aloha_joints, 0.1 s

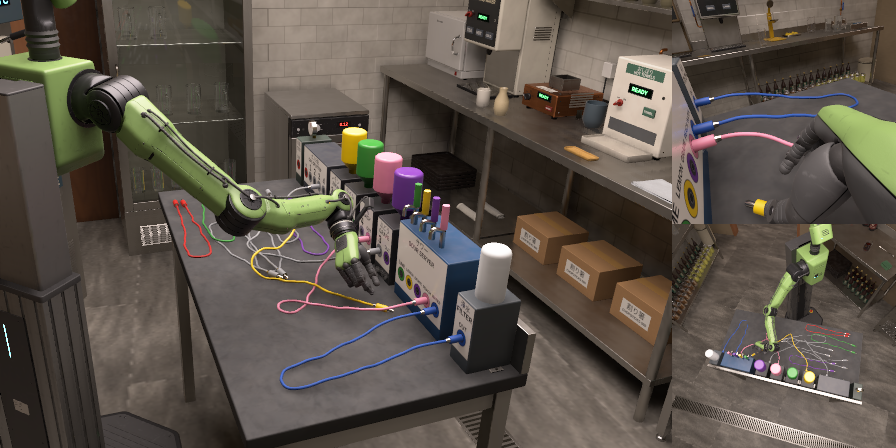R joints 8 50 65 -106 164, 282 -690 64, 1 -65 -76, -99 -9 7, 18, tips 15 24 124, 15 70 125, 6 44 75, -10 40 66. Torso joints 778. Base. Camera -977 -1147 845, 83 37 -42, 42 -91 4
[0.136, 0.870, 1.126, -1.853, 2.868, 0.19, 0.015, 0.024, 0.124, 0.015, 0.070, 0.125, 0.006, 0.044, 0.075, -0.010, 0.040, 0.066, 0.778, 0.000, 0.000, 0.000]

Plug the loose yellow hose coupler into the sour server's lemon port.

[0.172, 0.874, 1.032, -1.759, 2.850, 0.19, 0.015, 0.024, 0.124, 0.015, 0.070, 0.125, 0.006, 0.044, 0.075, -0.010, 0.040, 0.066, 0.778, 0.000, 0.000, 0.000]
